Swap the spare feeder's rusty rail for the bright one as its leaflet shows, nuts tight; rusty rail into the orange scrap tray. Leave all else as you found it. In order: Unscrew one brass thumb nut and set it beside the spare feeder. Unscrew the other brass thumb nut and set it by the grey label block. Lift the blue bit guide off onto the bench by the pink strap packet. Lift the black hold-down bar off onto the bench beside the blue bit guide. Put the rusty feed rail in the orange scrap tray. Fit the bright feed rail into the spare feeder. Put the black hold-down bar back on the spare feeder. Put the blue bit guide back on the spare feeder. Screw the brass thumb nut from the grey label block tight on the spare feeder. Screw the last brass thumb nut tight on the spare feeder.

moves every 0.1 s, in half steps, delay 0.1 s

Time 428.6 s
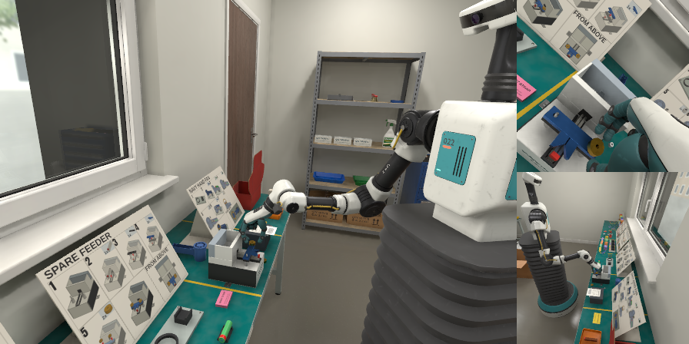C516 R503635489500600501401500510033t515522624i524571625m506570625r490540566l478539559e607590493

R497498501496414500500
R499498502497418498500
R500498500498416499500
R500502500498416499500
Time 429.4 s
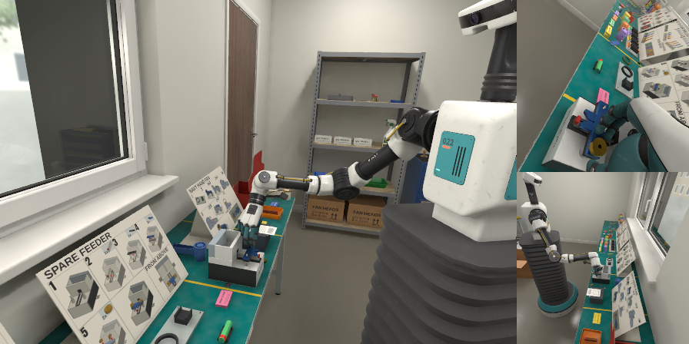C516 R503637490499600501471501404034t515522624i524571625m506571625r490540566l479539560e584578497

R501496494498428499500
R504496498501440498500
R504494498501444498500
R505494496501458498500
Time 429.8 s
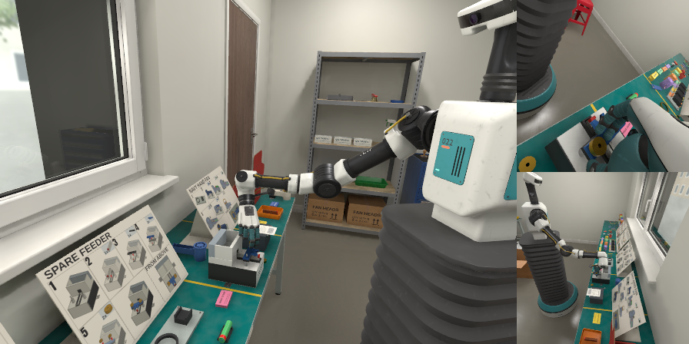C516 R502637490499600500525500403034t515522624i524571625m506571625r490540566l479539560e565571485

R505492496501480498500
hold
hold
Rm500499500
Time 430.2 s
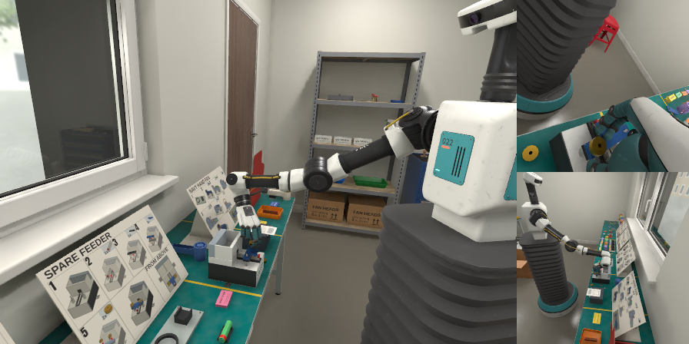C516 R502637490500600500543500410034t515522624i524571625m506571625r490540566l479539560e557565480

R505496496t500511500i500489500m500489500
Rm500489500
Rt500510500i500490500m500493500
Rt500505498i499499499m500498498l500500499
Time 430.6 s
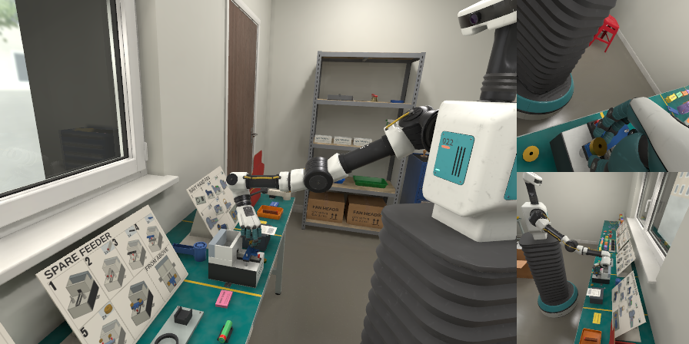C516 R502637490500600500543500410019t515529624i524564626m507563626r490540566l479539560e557565479

Rt501515494i498495497m499494496r500500497l500500497
Rt502523491i498490496m499490495
R504494498500514500500r500500497l501500497
R504494498500536500500t503522492i498488497m500489496r500500497l501501498
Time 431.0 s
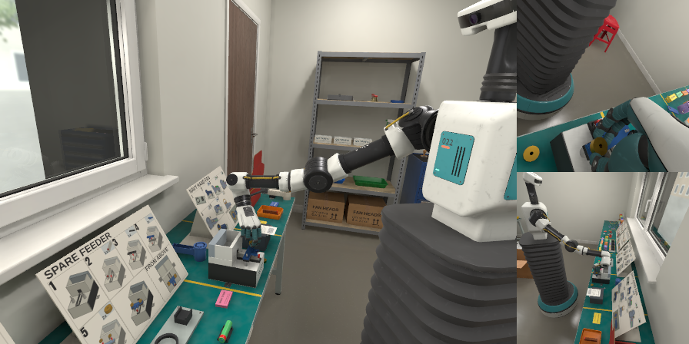C516 R502637490500600500542500409017t515531623i524563625m506563624r490540563l479539557e557565479

R504494498502556501500l501501498
R505494499502572501500r500500497l500500498
R505496499499584502500l500500498
R503496499499590502500i498489496r500501497l500500498
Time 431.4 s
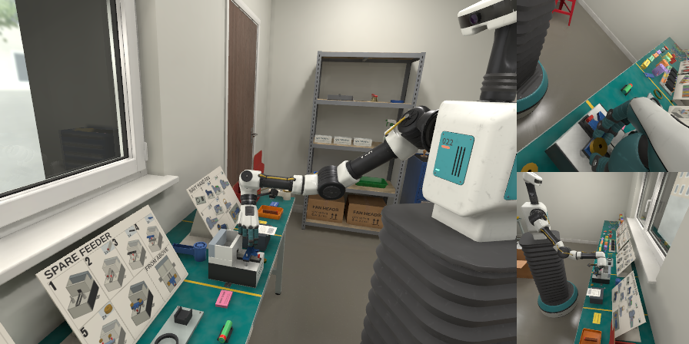C516 R503637490500600501507501400017t515531624i524562625m506562625r490540560l479540555e571575489

R504496498499594502500
R504496498499594502500r500501498l500501498
R504496498499590502500
R504496498499586502500
